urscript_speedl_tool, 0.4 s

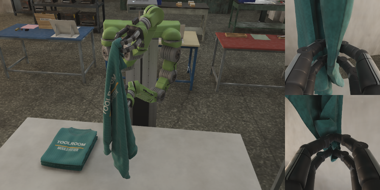R -82 315 910, -54 31 -78, 82 0 -57, 0, tips 18 -1 147, 18 7 148, -18 7 147, -18 -8 147. L -116 673 951, -31 4 -95, -95 -1 31, 0, tips 18 8 148, 18 -7 148, -18 -6 148, -18 5 147. Base. Camera 1160, 1 51 86, 100 -1 0

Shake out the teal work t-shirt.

speedl(in_tool([0.027, 0.026, 0.046, -0.47, 0.04, -0.18]), a=5) # right
rq_move(255) # right
set_thumb([0.000, 0.000, 0.000]) # right
set_index([0.000, 0.000, 0.000]) # right
set_middle([0.000, 0.000, 0.000]) # right
set_ring([0.000, 0.000, 0.000]) # right
speedl(in_tool([0.024, -0.061, -0.113, 0.07, -0.06, 0.00]), a=5) # left
rq_move(255) # left
set_thumb([0.000, 0.000, 0.000]) # left
set_index([0.000, 0.000, 0.000]) # left
set_middle([0.000, 0.000, 0.000]) # left
set_ring([0.000, 0.000, 0.000]) # left
set_base([0.000, 0.000, 0.000])
